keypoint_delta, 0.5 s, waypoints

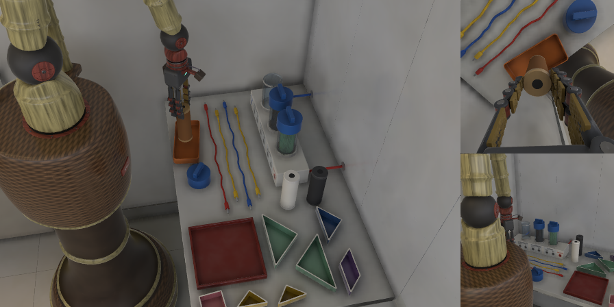R -163 1085 1156, 0 100 0, -44 0 -90, 48. Camera 1273, 0 75 66, 100 0 0

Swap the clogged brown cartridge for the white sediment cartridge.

R499516500496500492505500510
